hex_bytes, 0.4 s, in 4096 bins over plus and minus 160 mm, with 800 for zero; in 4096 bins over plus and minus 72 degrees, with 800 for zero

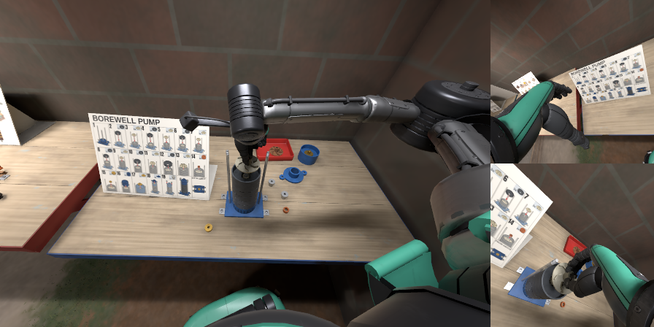R 16 316 330, 9 100 1, 8 -2 100, 11, tips 15 33 124, 24 57 125, 6 61 125, -10 43 56, -22 42 51. L -361 100 186, 0 100 0, 34 0 -94, 96, tips 15 12 123, 21 -106 124, 4 -106 125, -13 -107 122, -28 -104 102. Base. Head -20 40. Camera 1311, 3 72 69, 100 -4 0

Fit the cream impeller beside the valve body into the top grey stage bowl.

8157F88F8802803814FF57FA812802800800800800800800800800800800800800800800800800800800000800800800800800800800800800800800800800800800800800800800800
